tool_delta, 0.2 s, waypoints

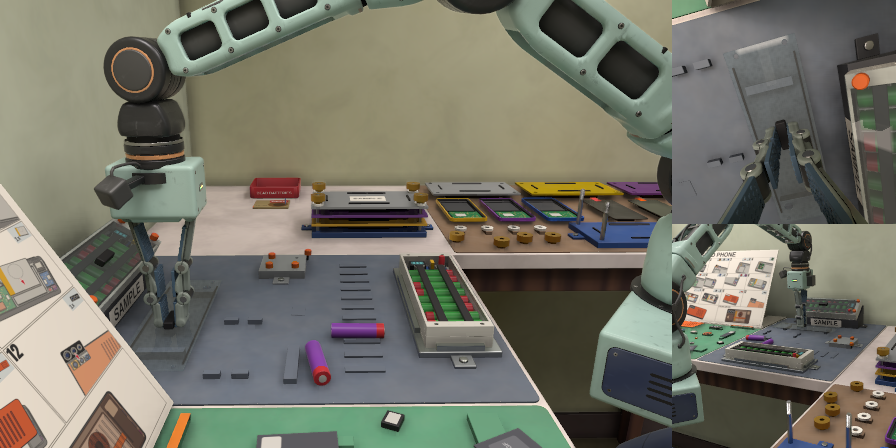R -202 291 583, 0 100 0, -100 0 -4, 11. Base. Camera 1146, 0 30 95, 100 0 0

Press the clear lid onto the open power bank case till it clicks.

R499494485500500500489 B500500500
